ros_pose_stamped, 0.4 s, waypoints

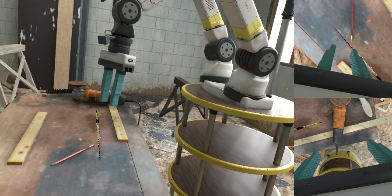R 616 -171 326, 0 0 -100, 0 -100 0, 110. L 666 328 166, 10 7 -99, 58 -81 0, 36. Camera 734 1080 380, -23 -94 -25, -97 20 13
right_pose: {position: {x: 0.6163, y: -0.1711, z: 0.3262}, orientation: {x: 1.000, y: 0.000, z: 0.000, w: 0.001}}
right_gripper: {position: 0.1100}
left_pose: {position: {x: 0.6660, y: 0.3278, z: 0.1660}, orientation: {x: -0.950, y: -0.306, z: -0.059, w: 0.019}}
left_gripper: {position: 0.0356}

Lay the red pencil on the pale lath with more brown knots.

right_pose: {position: {x: 0.6162, y: -0.1709, z: 0.3264}, orientation: {x: 1.000, y: 0.000, z: 0.000, w: 0.000}}
left_pose: {position: {x: 0.7130, y: 0.3237, z: 0.0448}, orientation: {x: -0.907, y: -0.421, z: 0.001, w: 0.002}}
